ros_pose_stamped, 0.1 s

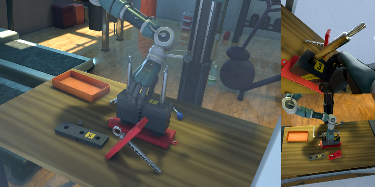R 477 -51 936, -1 -10 -100, 100 -8 0, 67, tips 15 6 124, 21 87 125, 4 88 125, -12 88 122, -27 88 109. Base. Camera 1184 241 1395, -80 -35 -49, -44 90 7
pose: {position: {x: 0.4770, y: -0.0507, z: 0.9361}, orientation: {x: 0.734, y: 0.678, z: -0.036, w: 0.032}}
gripper: {position: 0.0665}
thumb: {thumb_x: 0.0151, thumb_y: 0.0060, thumb_z: 0.1244}
index: {index_x: 0.0207, index_y: 0.0873, index_z: 0.1253}
middle: {middle_x: 0.0040, middle_y: 0.0877, middle_z: 0.1254}
ring: {ring_x: -0.0122, ring_y: 0.0882, ring_z: 0.1218}
little: {little_x: -0.0271, little_y: 0.0883, little_z: 0.1095}
base: {forward: 0.0000, left: 0.0000, turn_left: 0.000}

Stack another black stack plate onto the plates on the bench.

pose: {position: {x: 0.4772, y: -0.0507, z: 0.9365}, orientation: {x: 0.734, y: 0.678, z: -0.036, w: 0.032}}
gripper: {position: 0.0569}
thumb: {thumb_x: 0.0151, thumb_y: 0.0109, thumb_z: 0.1244}
index: {index_x: 0.0207, index_y: 0.0821, index_z: 0.1253}
middle: {middle_x: 0.0040, middle_y: 0.0825, middle_z: 0.1254}
ring: {ring_x: -0.0122, ring_y: 0.0833, ring_z: 0.1218}
little: {little_x: -0.0272, little_y: 0.0861, little_z: 0.1095}
